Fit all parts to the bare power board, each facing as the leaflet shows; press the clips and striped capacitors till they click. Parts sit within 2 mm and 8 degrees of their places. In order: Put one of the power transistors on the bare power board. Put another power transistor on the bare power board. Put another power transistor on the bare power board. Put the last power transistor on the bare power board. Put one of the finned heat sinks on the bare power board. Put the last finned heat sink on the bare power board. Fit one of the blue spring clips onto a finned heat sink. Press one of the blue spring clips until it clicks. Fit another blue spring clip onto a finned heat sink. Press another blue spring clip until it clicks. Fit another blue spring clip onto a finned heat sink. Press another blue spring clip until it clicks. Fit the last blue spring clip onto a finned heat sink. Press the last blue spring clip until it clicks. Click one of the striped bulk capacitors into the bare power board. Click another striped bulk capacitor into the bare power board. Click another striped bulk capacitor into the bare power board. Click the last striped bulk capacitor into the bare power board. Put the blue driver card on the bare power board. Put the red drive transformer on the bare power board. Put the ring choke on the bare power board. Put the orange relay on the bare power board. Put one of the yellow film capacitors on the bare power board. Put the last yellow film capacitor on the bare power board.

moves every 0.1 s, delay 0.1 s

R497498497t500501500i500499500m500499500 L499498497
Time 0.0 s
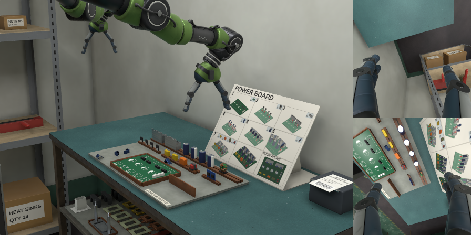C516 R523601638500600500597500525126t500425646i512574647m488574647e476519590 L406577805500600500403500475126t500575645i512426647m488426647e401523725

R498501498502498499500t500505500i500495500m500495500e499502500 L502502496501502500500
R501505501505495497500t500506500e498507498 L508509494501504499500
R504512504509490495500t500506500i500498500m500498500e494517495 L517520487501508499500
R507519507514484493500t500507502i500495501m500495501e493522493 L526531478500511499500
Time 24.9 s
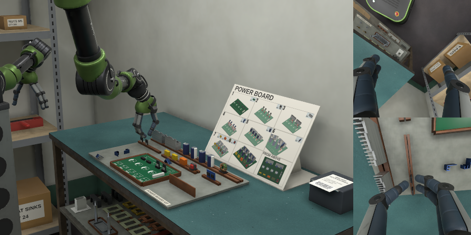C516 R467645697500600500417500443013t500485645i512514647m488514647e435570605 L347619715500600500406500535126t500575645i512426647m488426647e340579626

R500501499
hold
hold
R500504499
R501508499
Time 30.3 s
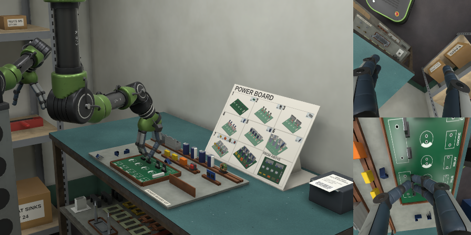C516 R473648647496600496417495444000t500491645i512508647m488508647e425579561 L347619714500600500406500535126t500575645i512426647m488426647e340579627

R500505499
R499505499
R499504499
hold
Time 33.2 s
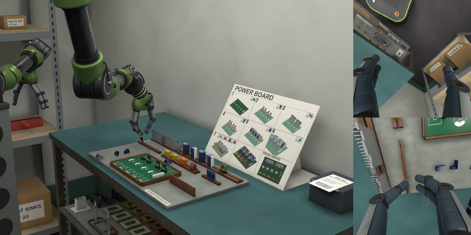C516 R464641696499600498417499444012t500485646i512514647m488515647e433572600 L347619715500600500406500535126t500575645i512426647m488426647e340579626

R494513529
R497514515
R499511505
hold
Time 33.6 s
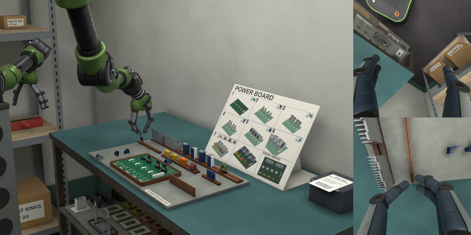C516 R462645706500600499417499444012t500485646i512514647m488515647e434566614 L347619715500600500406500535126t500575645i512426647m488426647e340579626

hold
hold
hold
R500504499
R500508499
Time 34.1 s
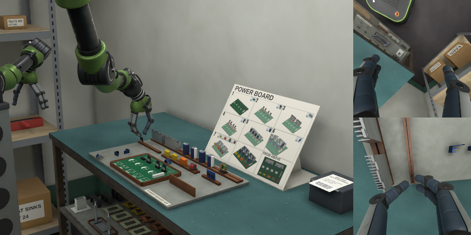C516 R462646706500600500417500444012t500485646i512514647m488515647e434565615 L347619714500600500406500535126t500575645i512426647m488426647e340579626

R500511498
R500512498501499499500
R500511498
R500509498
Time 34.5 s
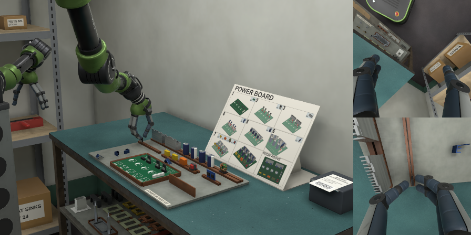C516 R462650706500600500417500444012t500485646i512514647m488515647e434564616 L347619715500600500406500535126t500575645i512426647m488426647e340579626

R500505499
hold
hold
Rt500505500i500495500m500495500
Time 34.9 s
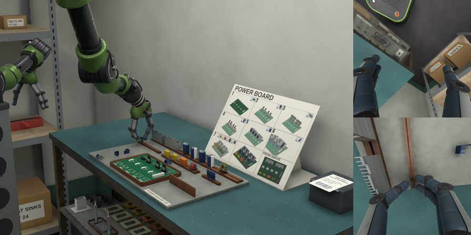C516 R462652706500600500418501443012t500485646i512514647m488515647e434564616 L347619714500600500406500535126t500575645i512426647m488426647e340579626

Ri500494500m500494500
Rt500505500i500494500m500494500
Rt500505500i500493500m500494500
Rt500505500m500494500
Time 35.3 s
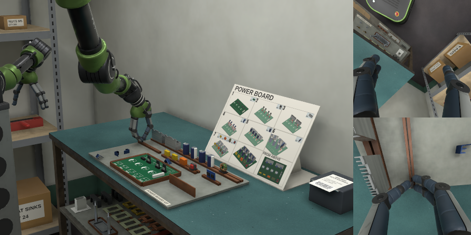C516 R462652706500600500418501443003t500489646i512509647m488509647e434564617 L347619714500600500406500535126t500575645i512426647m488426647e340579626

Rt500503498i500497498m500497498
Rt500505497i500495497m500496497
hold
Rt500507497i500494497m500495498
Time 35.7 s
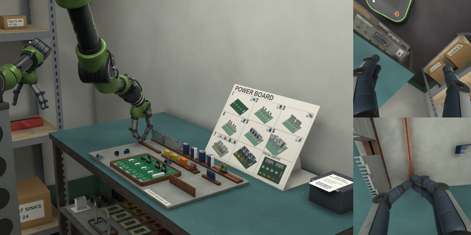C516 R462652706500600500418501443000t500490645i512508647m488508647e434564616 L347619714500600500406500535126t500575645i512426647m488426647e340579626

Ri500494498
hold
R500498499
R500491499
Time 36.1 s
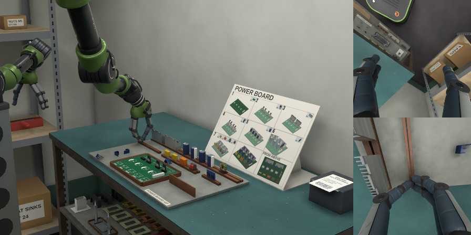C516 R462652706500600500418501443000t500491645i512508647m488508647e434564617 L347619714500600500406500535126t500575645i512426647m488426647e340579626

R500483497
R501473492
R502468484499500501500
R503470470
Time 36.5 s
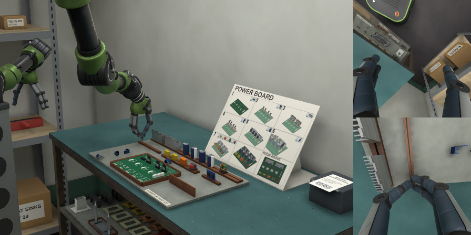C516 R462646705500600500418501443000t500491645i512508647m488508647e434565614 L347619715500600500406500535126t500575645i512426647m488426647e340579626

R504476455
R506487438499500501500
R508495427498500502500
R508501420
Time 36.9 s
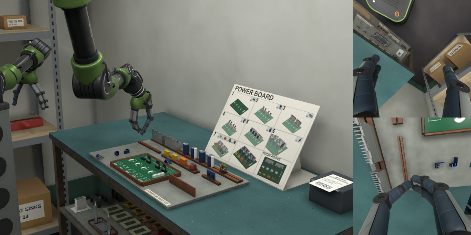C516 R463639692499600500418499443000t500491645i512508647m488508647e433572600 L347619715500600500406500535126t500575645i512426647m488426647e340579626

R508504420498500502500
R507506426
R507506435
R505508448499500501500
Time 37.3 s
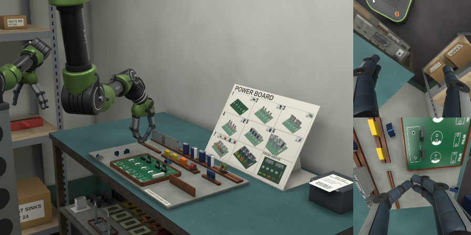C516 R466641668497600498418497443000t500491645i512508647m488508647e430579578 L347619714500600500406500535126t500575645i512426647m488426647e340579626

R504509460
R502512475
R501513487
R500510494499500500500
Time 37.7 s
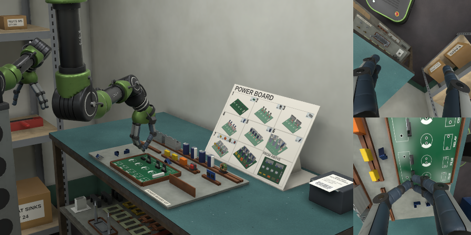C516 R467644656497600498418496443000t500491645i512508647m488508647e427579566 L347619714500600500406500535126t500575645i512426647m488426647e340579627

hold
R499502498
hold
hold
R500501499500502500500
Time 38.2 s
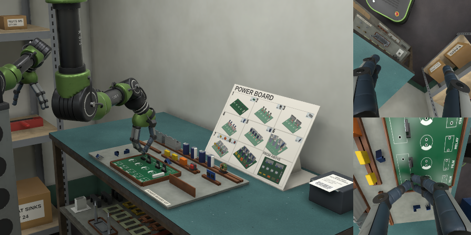C516 R467646655497600497418495443000t500491645i512508647m488508647e427579566 L347619714500600500406500535126t500575645i512426647m488426647e340579627

R500503500499505500500
R500504500499507500500
R499505500
R499506500
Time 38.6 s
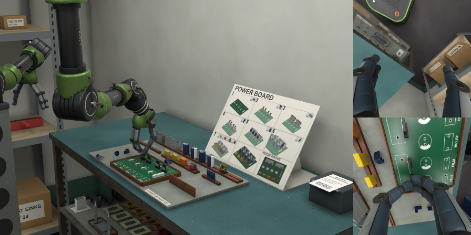C516 R467647655496600496415495447000t500491645i512508647m488508647e427579566 L347619714500600500406500535126t500575645i512426647m488426647e340579627

R499506499
R499506499t500506498i500493497
R500506499
R500505499
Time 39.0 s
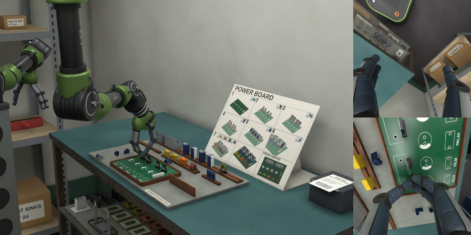C516 R467649655496600496414495449000t500491645i512507647m488508647e427579567 L347619714500600500406500535126t500575645i512426647m488426647e340579627

hold
hold
R500500499
hold
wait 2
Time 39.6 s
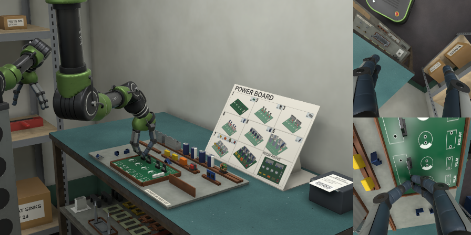C516 R467650655496600496414495449000t500491645i512507647m488508647e427579567 L347619714500600500406500535126t500575645i512426647m488426647e340579627

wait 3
Ri500494498
Rt500502499i500497499m500498499
R500500499t500499500i500501500m500501500
Rt500498500i500502500m500502500
Rt500497500i500503500m500503500
Rt500496500i500504500m500504500
Rt500495500i500505500m500504500
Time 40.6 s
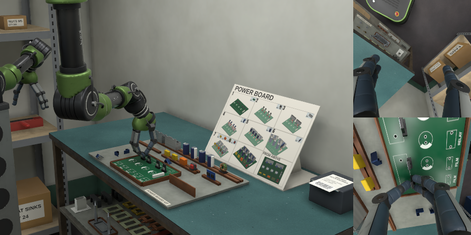C516 R467650655496600496414495449003t500489645i512509647m488510647e427579567 L347619714500600500406500535126t500575645i512426647m488426647e340579627

R499499499t500497500
R499498499
R499491499i500501499
R500483500m500501500
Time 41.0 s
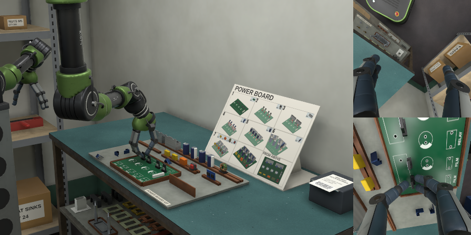C516 R467650655496600496414495449012t500485645i512514647m488514647e427579567 L347619714500600500406500535126t500575645i512426647m488426647e340579627

R503475505501499500500
R508472511
R518473524501498499500
R527477536501498499500
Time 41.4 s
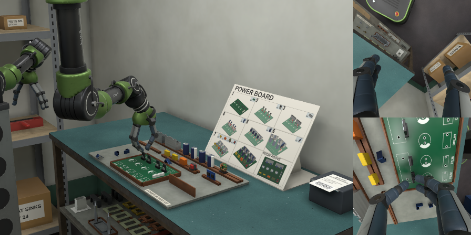C516 R468643657496600497415495448012t500485645i512514646m488514647e427579568 L347619714500600500406500535126t500575645i512426647m488426647e340579627

R536484549502497498500
R541490557502496498500
R542494558502496498500
R539497553502497498500
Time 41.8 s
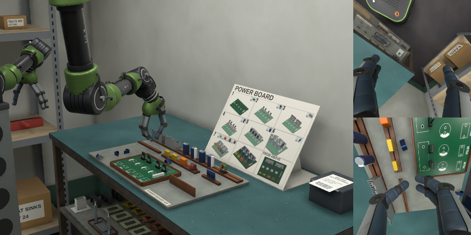C516 R477638670498600498416497446012t500485645i512514646m488515647e433578581 L347619714500600500406500535126t500575645i512426647m488426647e340579627

R533499544502497498500
R526502535
R517505523
R510508513
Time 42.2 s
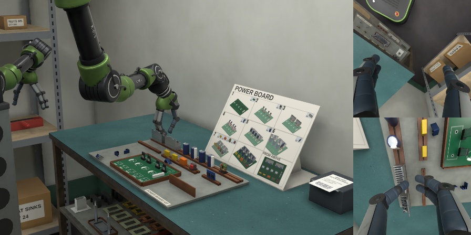C516 R489638686499600499418499443012t500485645i512514646m488515647e440573597 L347619715500600500406500535126t500575645i512426647m488426647e340579626

R504507505
hold
hold
R500500499
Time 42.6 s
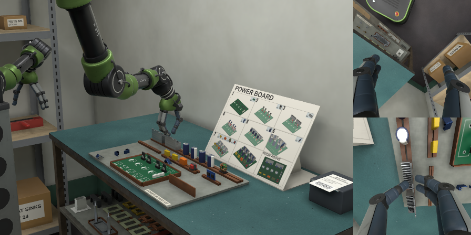C516 R491640689500600500418500443012t500485645i512514646m488515647e442571601 L347619714500600500406500535126t500575645i512426647m488426647e340579626

hold
hold
R500504499
R500508498
R501511497
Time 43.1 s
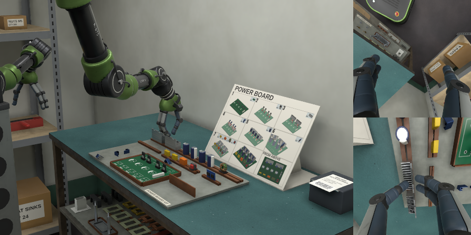C516 R491641689500600500418500443012t500485645i512514646m488515647e442571601 L347619714500600500406500535126t500575645i512426647m488426647e340579626

R501511497
R501510498
R500509499
hold
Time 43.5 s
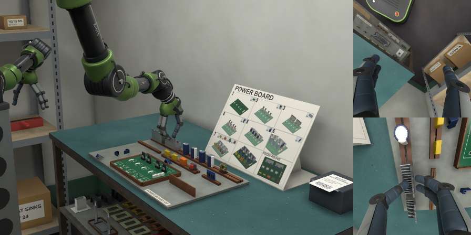C516 R492644689500600500418500443012t500485645i512514646m488515647e443571601 L347619714500600500406500535126t500575645i512426647m488426647e340579626

hold
hold
Rt500504500i500497500m500495500
Rt500505500i500496500m500494500
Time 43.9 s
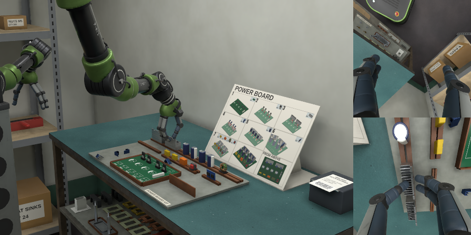C516 R492646689500600500418500443012t500485645i512514646m488515647e443570602 L347619714500600500406500535126t500575645i512426647m488426647e340579626

Ri500496500
Rt500505500i500496500m500494499
Rt500505500i500496500m500499499
Rt500505500i500496500
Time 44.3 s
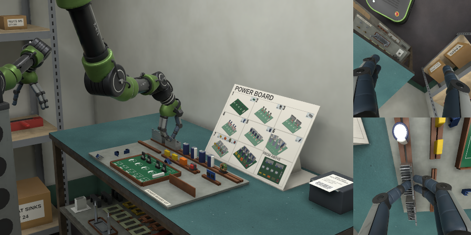C516 R492646689500600500418500443002t500490646i512510646m488509647e443570602 L347619714500600500406500535126t500575645i512426647m488426647e340579626

Rt500502499i500498499m500496499
Rt500506496i500495497m500492497
Rt500511494i500491496m500488496
Rt500512494i500491496
Rm500490496
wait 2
R500491498
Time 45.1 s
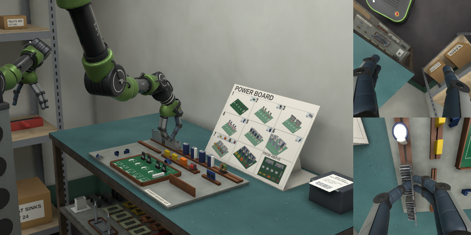C516 R492646689500600500418500443000t500492645i512508646m488508647e443571602 L347619714500600500406500535126t500575645i512426647m488426647e340579626

R500482497
R499475490
R498472479
R496477461
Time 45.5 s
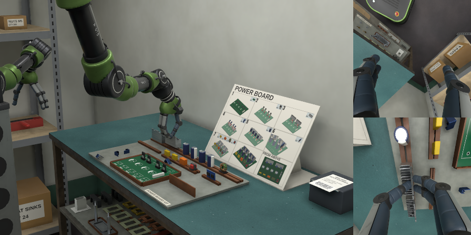C516 R492642688500600500418500443000t500492645i512509646m488508647e442571600 L347619715500600500406500535126t500575645i512426647m488426647e340579626

R494483445
R492492430
R491497420
R491501415500500500500
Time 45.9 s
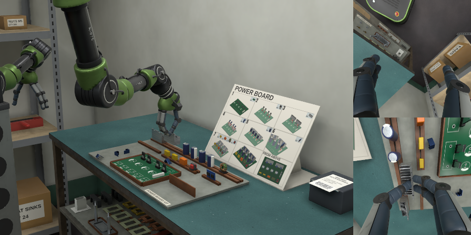C516 R490636674500600500418500443000t500492645i512509646m488508647e437576586 L347619714500600500406500535126t500575645i512426647m488426647e340579626

R491503416
R491504422
R492505431
R493506445
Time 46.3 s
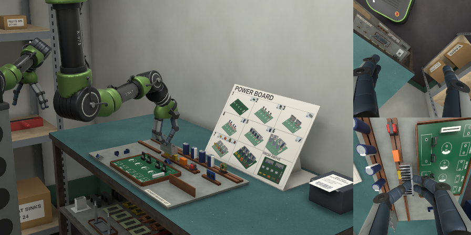C516 R488637648500600501418501443000t500492645i512509646m488508647e426579565 L347619714500600500406500535126t500575645i512426647m488426647e340579627

R495508458
R497511474
R498512485
R499510494
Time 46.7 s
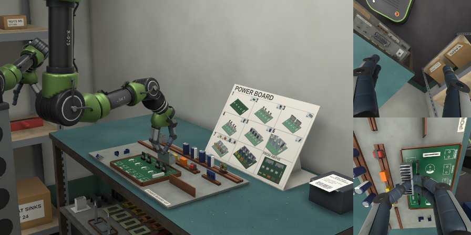C516 R486639633500600501418500443000t500492645i512509646m488508647e419579555 L347619714500600500406500535126t500575645i512426647m488426647e340579627

hold
hold
hold
hold
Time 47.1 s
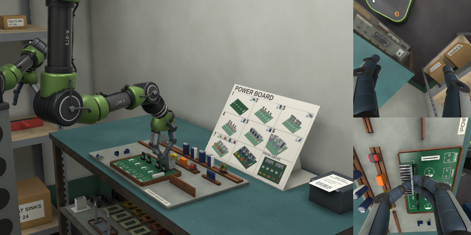C516 R486642632500600500418500443000t500492645i512509646m488508647e418578554 L347619714500600500406500535126t500575645i512426647m488426647e340579627

hold
R499500498
R498501498501499500500
R497502497
R497502497501498501500
R497503498
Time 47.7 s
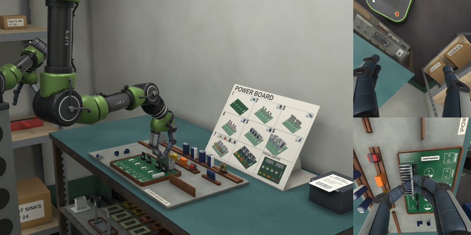C516 R486642632500600501418500442000t500492645i512509646m488508647e418578554 L347619714500600500406500535126t500575645i512426647m488426647e340579627

R498504499
R499504499500500500500
R499504499
R500504499
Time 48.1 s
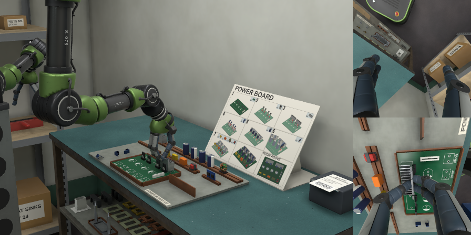C516 R485644631499600501419500441000t500492645i512509646m488508647e417578553 L347619714500600500406500535126t500575645i512426647m488426647e340579627

R500504499
R500503499
hold
R499501499
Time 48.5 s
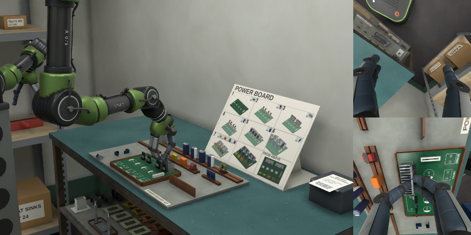C516 R485645631499600501419500441000t500492645i512509646m488508647e417578554 L347619714500600500406500535126t500575645i512426647m488426647e340579627

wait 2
Rt500506498i500496498m500495498
R500500499t500499500i500499500m500499500
Rt500498500i500501500m500502500
Rt500497500i500503500m500503500
Rt500497500i500504500m500504500
Rt500497500i500504500
Rt500496500i500502500
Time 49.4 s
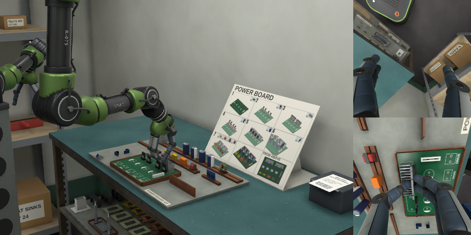C516 R485645631499600501419500441005t500489645i512512646m488511647e417578554 L347619714500600500406500535126t500575645i512426647m488426647e340579627

hold
R499498499i500499500
R499490499
R499481501t500498501i500500499m500502500
